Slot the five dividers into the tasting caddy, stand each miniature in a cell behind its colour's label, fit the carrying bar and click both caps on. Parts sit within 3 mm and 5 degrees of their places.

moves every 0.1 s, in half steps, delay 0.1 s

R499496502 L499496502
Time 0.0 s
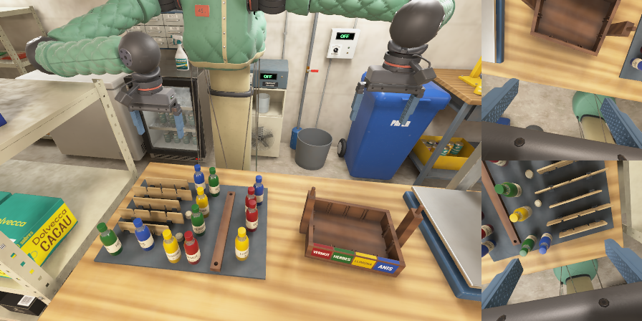C538 R442588393500600500402500518110e337550463 L587574385500600500402500518110e657521491

R495492515
R492484537
R491478556 L497496505
R490472568
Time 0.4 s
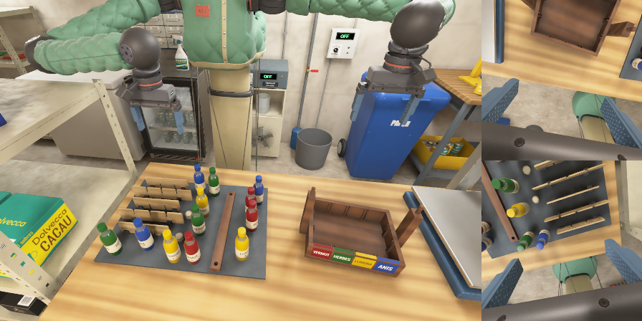C538 R441585399500600500402500518110e334549465 L587574385500600500402500518110e657521491

R488468577e472472513
R485466584e464456515
R484464588e465466519
R485464592
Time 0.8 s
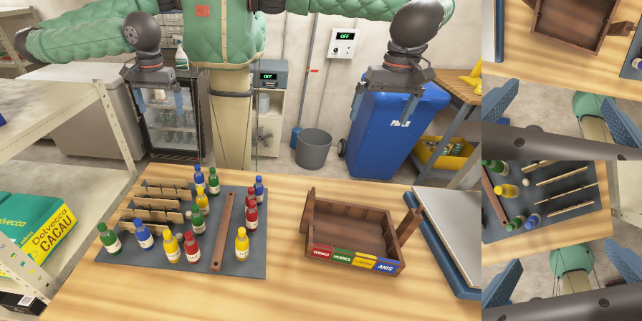C538 R439580414500600500402500518110e327544469 L587574385500600500402500518110e657521491

R485462592
R483462594e466464522
R483464594e466446520
R484464590e474460519
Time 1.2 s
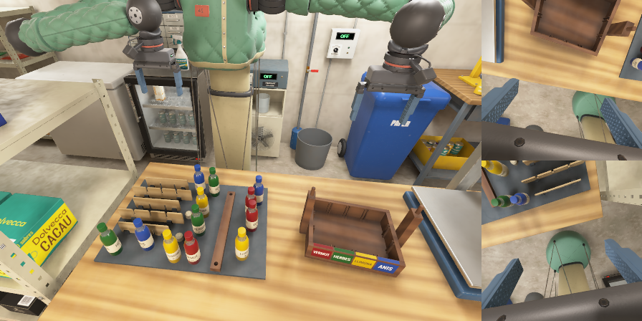C538 R435571437500600500402500518110e317535476 L587574385500600500402500518110e657521491

R487466583e481480517
R488468577
R490472568
R489476558
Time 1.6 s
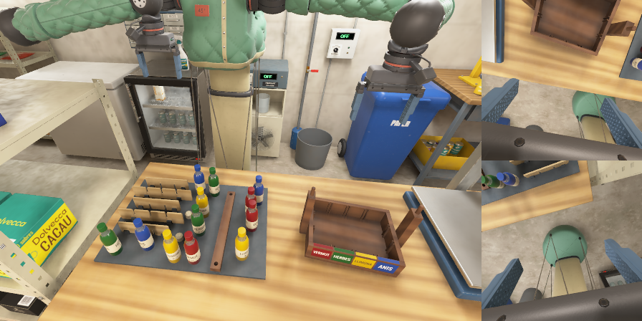C538 R433565453500600500402500518110e312531481 L587574385500600500402500518110e657521491

R491482539
R496490519
hold
hold
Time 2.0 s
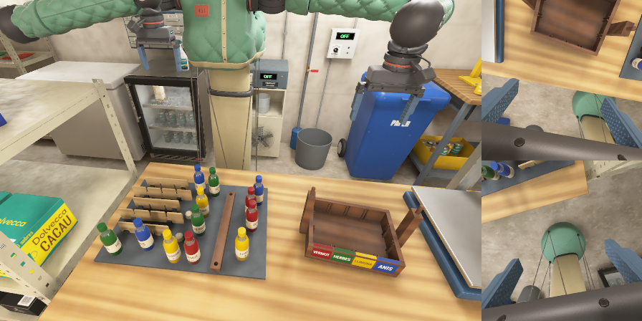C538 R432563458500600500402500518110e311530482 L587574385500600500402500518110e657521491

hold
hold
R497498505
R496496507
hold
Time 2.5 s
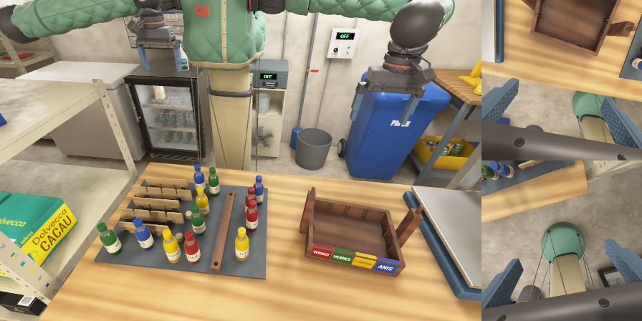C538 R432563458500600500402500518110e311530482 L587574385500600500402500518110e657521491

R497496505
hold
hold
hold
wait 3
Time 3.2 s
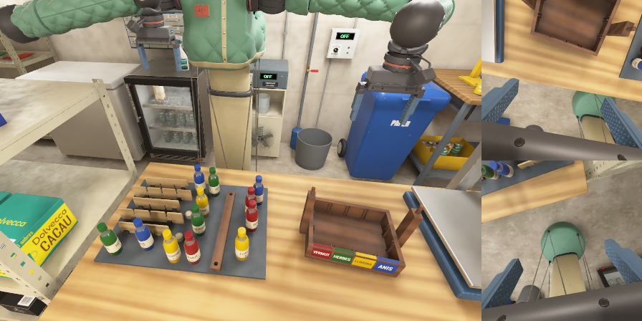C538 R432563458500600500402500518110e310530482 L587574385500600500402500518110e657521491

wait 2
B497495500
B492484500
B488475500
B488475500
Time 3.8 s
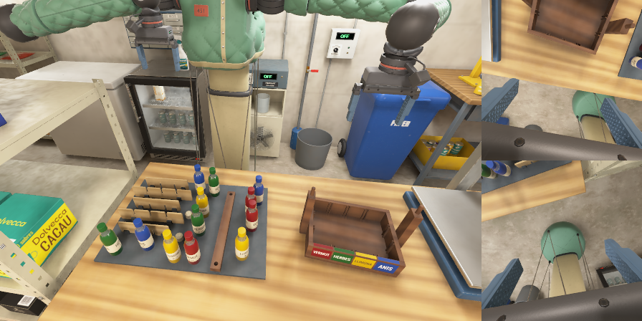C538 R429563460500600501402499518110e307530485 L585575387499600501402499518110e654521493

B492484500
hold
hold
hold
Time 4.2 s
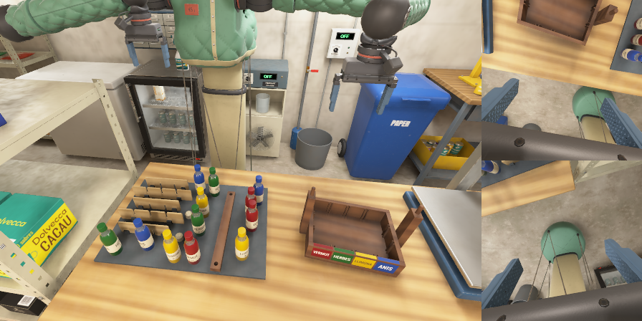C538 R420562467501600500402501518110e301530489 L576572393501600500402501518110e648521498

hold
hold
hold
hold
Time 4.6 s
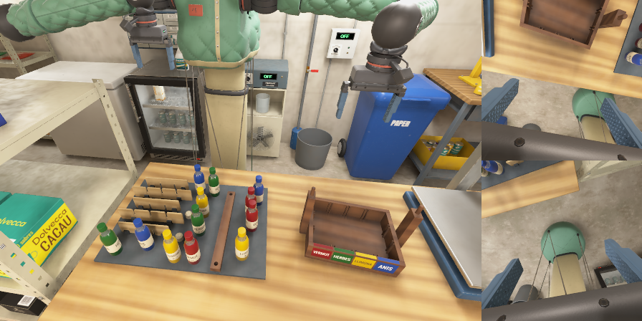C538 R424563464500600501402499518110e302530489 L580575391500600501402499518110e648521498

hold
hold
R503500497 L487508499500504500460
R504498499 L465516500500512500460
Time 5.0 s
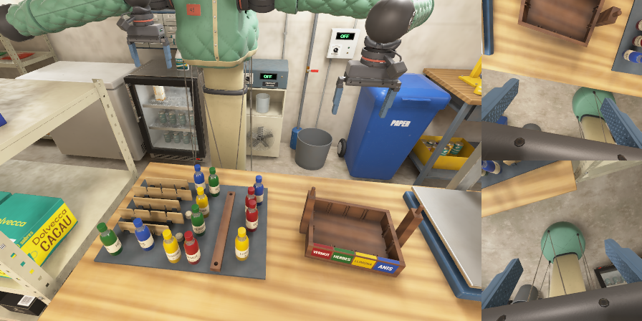C538 R422563465500600500402500518110e301530489 L577573392500600500402500518110e648521498

L433524504500520500460
L409530507500524500460
L395534509500528500460
L391536508500530500466
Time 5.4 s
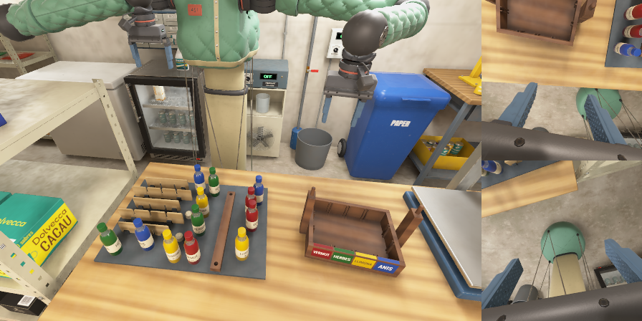C538 R423563465500600500402500518110e301530490 L560581392500600501407500536044e643527488

L399538506498528500500e456532435
L400540505498528500500
L402538505500528500500
L399538506500530500500
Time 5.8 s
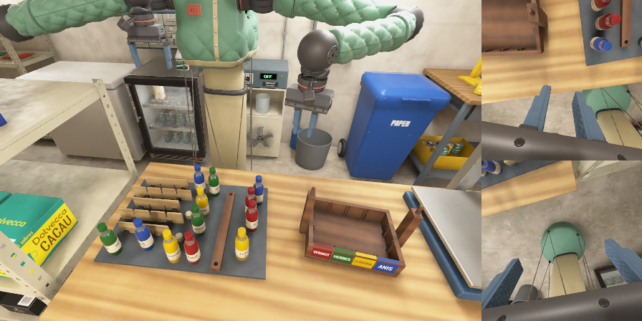C538 R422563465500600500402500518110e301530489 L540589393500600500415500553030e636532479

L398538504500530500500
L397538506500530500500
L397538506500530500500
L397538506498528500500e427536437
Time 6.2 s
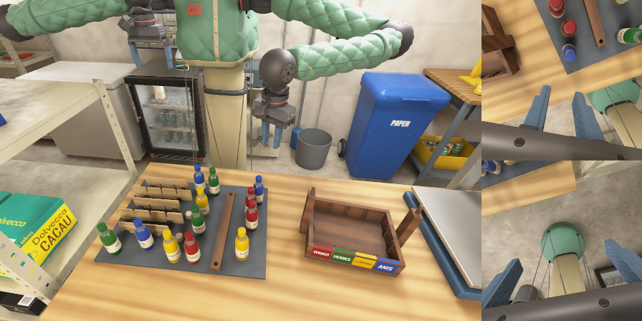C538 R423563465500600500402500518110e302530489 L516599393500600501431500573030e621543463

L397538506498528500500
L396538504500530502500
L397540506500530502500
L399538506498528500500
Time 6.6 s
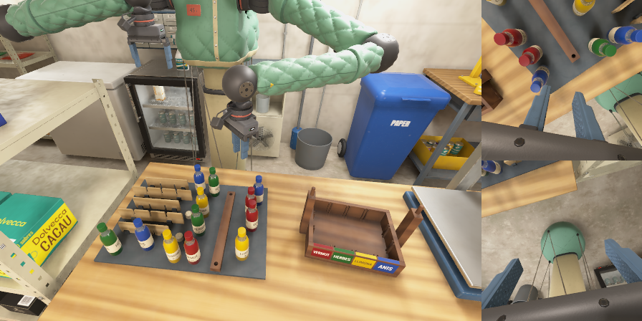C538 R423563465500600500402500518110e302530489 L493609393500600501449499586030e606550451

L396538504498528500500e409532448
L398538504500530500500e408528450
L397538506500530500500e405530455
L399538506500528500500e406530461
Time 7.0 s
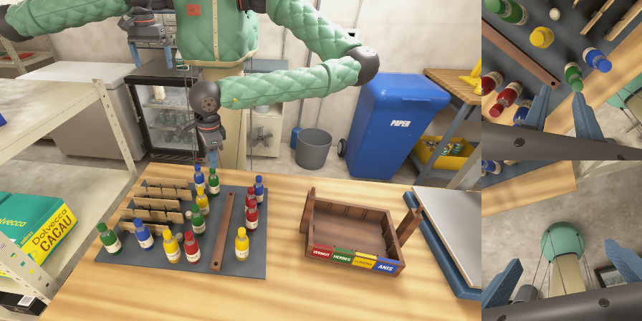C538 R423563465500600500402500518110e302529489 L471618394500600501469499595030e588556441

L400536505498528500500
L400538505498530500500
L399540506500530500500
L400538503500528500500
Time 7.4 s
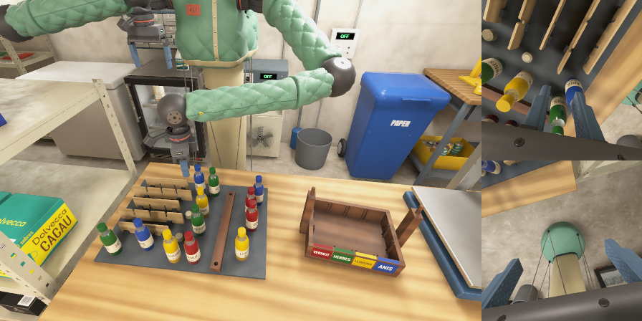C538 R422563465500600500402500518110e302529489 L452626394500600500488500599030e574561436

L406536504499528502500e402522478
L415532506499526502500e411514482
L441522504498518500500
L464510503498510500500
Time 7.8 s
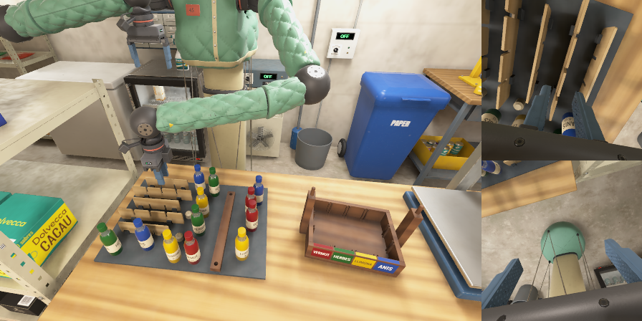C538 R422563465500600500402500518110e302529489 L432634395500600501508499600030e554565431

L486504503
L499500502500502502500
hold
hold
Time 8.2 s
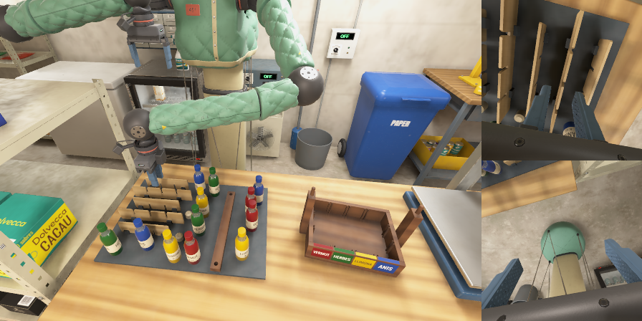C538 R422563465500600500402500518110e302529488 L429635395500600500511500599030e549566431

hold
hold
L503494503
L503494505
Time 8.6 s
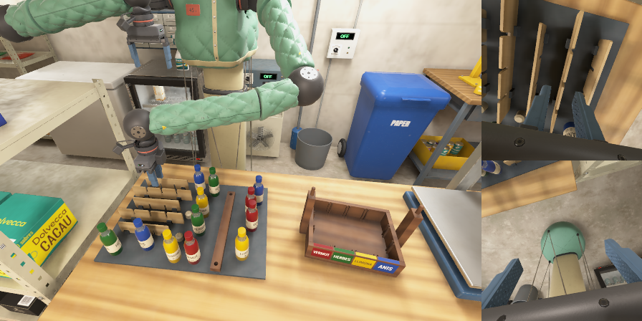C538 R422563465500600500402500518110e302529489 L428635395500600500511500599030e549566431

L503494503
hold
hold
hold
L503514503
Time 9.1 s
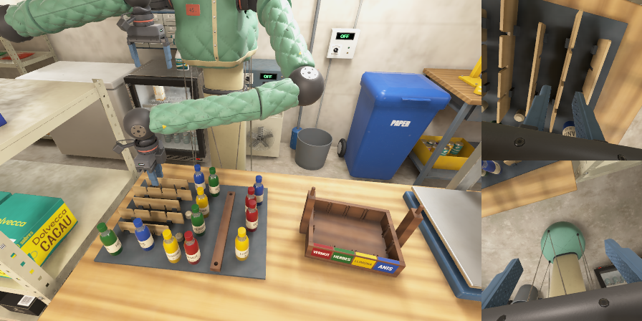C538 R422563465500600500402500518110e302529489 L429635395500600500511500599030e550565431

L503532505
L503554505
L503566503
L503558503
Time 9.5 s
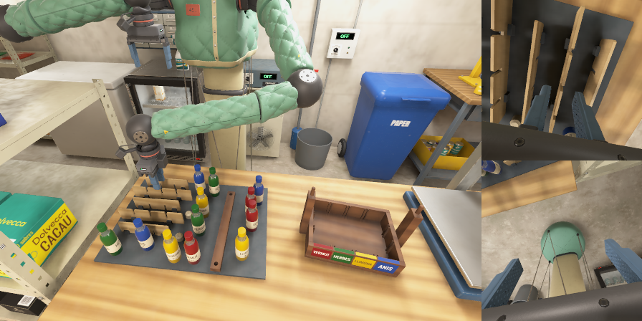C538 R422563465500600500402500518110e302529489 L429642395500600500511500599030e549569432

L502534501
L502514501
hold
hold
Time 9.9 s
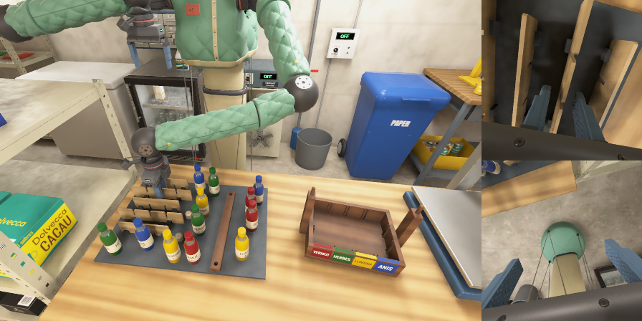C538 R422563465500600500402500518110e302529489 L429651396500600500511500599030e548573434

hold
hold
L502496501500500500470
hold
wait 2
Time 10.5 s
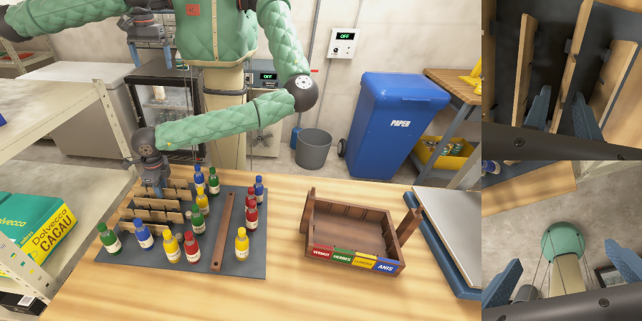C538 R422563465500600500402500518110e302529489 L429651396500600500511500599018e548573434

hold
hold
L502488501
L502470501
L506440501e499474486
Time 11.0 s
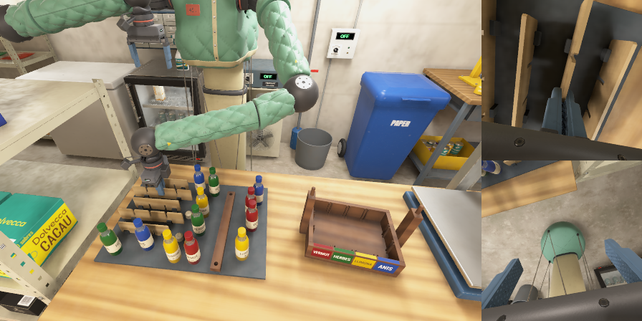C538 R422563465500600500402500518110e302529489 L429650396500600500511500599003e548573434

L511412502e508460482
L523394503e521454483
L540396503
L560402500500502500500
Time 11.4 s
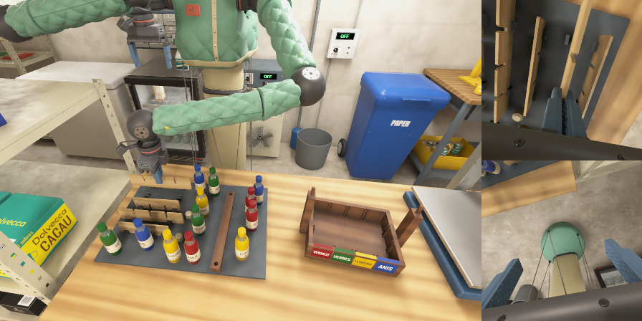C538 R422563465500600500402500518110e302529489 L431634396500600500511500599003e552565431

L574414499
L588432498502502500500
L600458497502504500500
L609474492e582476524
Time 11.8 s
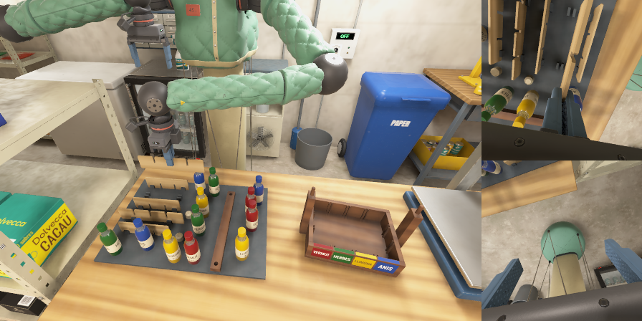C538 R422563465500600500402500518110e302529489 L449615395500600500513500599003e572555433

L611482490500502500500e583478530
L613484490500502498500e580478532
L613484490500504498500e576478535
L610484486500504500500e573482538
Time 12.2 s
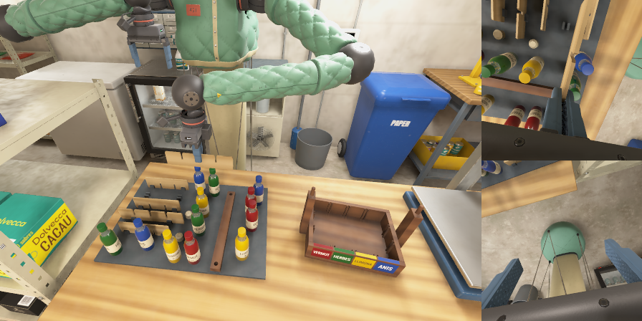C538 R422563465500600500402500518110e302529489 L473611393500600500515500599003e593549441

L607484485e567480538
L609484482500502500500
L608484480500504500500
L608486478
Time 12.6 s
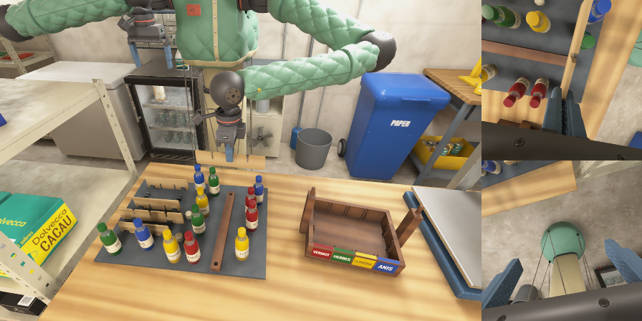C538 R423563465500600500402500518110e302529489 L494608389499600500517500599003e605545449

L606484477500502498500
L603482475500502498500e543476533
L603482473500504500500e538478532
L602482472e534482531
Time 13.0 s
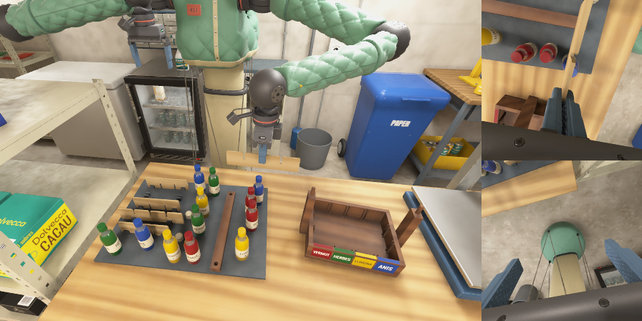C538 R423563465500600500402500518110e302530489 L518606384500600500519500598003e619539459

L602484472500502498500e529484528
L604484469500502498500e524484523
L603484467500504498500
L601484466
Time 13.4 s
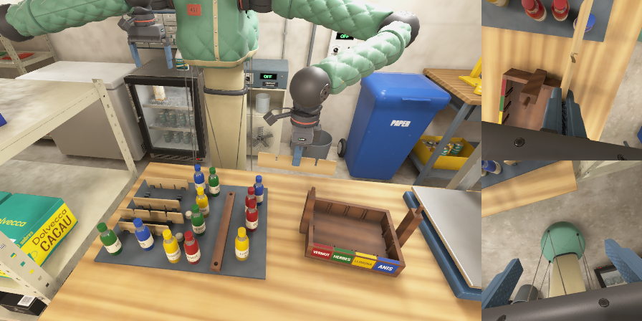C538 R423563465500600500402500518110e302530489 L541603377500600500521500598003e628534468

L600484464498502500500
L600484462498502500500
L599484460500502498500
L590506462500504498500e494500491
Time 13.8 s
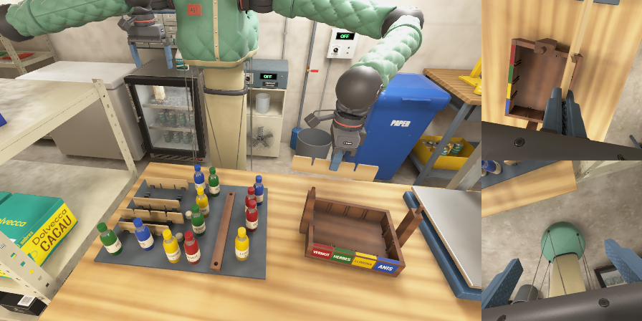C538 R423563465500600500402500518110e301530489 L563600368500600500524500597003e633532474

L575544468e489510486
L552574477
L528586487
L512576497
